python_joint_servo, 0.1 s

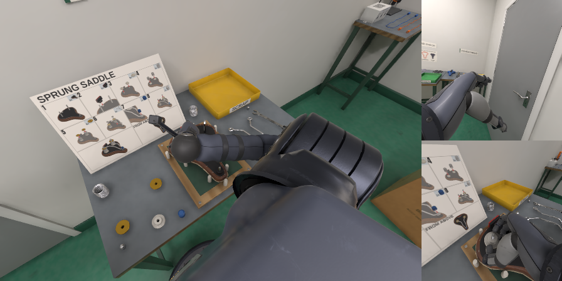R joints 7 42 -33 134 -10 -106 127, 444 -284 896, 54 12 -83, 22 -98 0, 20, tips 17 22 107, 17 71 108, 6 44 68, -10 42 60, -22 40 55. L joints 29 19 1 142 -23 -99 68, 503 360 1205, 86 7 -50, -17 -89 -42, 96, tips 15 12 123, 21 -106 124, 4 -106 125, -13 -107 122, -28 -104 102. Torso joints 714. Base. Head -50 53. Camera 97 -56 1417, 38 -46 -80, -77 -64 0
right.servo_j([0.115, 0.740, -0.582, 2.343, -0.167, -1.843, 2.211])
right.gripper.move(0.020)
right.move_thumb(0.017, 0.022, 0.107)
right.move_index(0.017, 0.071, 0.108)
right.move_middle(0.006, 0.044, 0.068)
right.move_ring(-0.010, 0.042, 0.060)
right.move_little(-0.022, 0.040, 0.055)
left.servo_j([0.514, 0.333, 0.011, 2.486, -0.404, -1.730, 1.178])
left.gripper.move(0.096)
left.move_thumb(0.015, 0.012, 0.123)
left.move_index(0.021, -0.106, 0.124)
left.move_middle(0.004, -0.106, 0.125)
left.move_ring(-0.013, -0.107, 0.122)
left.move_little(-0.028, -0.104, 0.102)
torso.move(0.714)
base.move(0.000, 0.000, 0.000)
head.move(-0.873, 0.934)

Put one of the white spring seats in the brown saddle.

right.servo_j([0.080, 0.741, -0.613, 2.288, -0.204, -1.773, 2.256])
right.gripper.move(0.017)
right.move_thumb(0.017, 0.025, 0.106)
right.move_index(0.017, 0.067, 0.107)
right.move_ring(-0.010, 0.042, 0.061)
right.move_little(-0.021, 0.040, 0.055)
left.servo_j([0.513, 0.333, 0.011, 2.486, -0.404, -1.729, 1.179])
head.move(-0.871, 0.934)
